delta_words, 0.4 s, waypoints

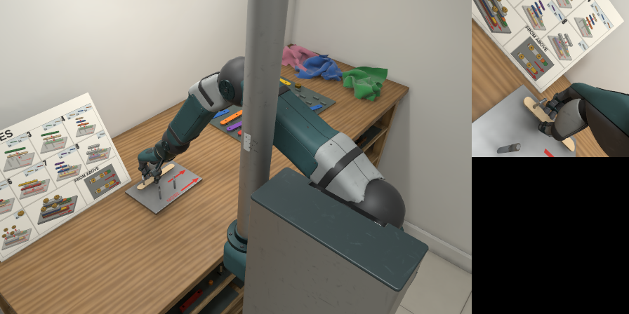R -231 894 966, 3 100 7, -79 -2 62, 15, tips 16 33 124, 24 62 125, 7 62 125. Base. Camera 924, 2 64 77, 100 -3 0

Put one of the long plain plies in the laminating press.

R down 3 tipaway 0 close 14t501519493i498490496m499490496 B500500500
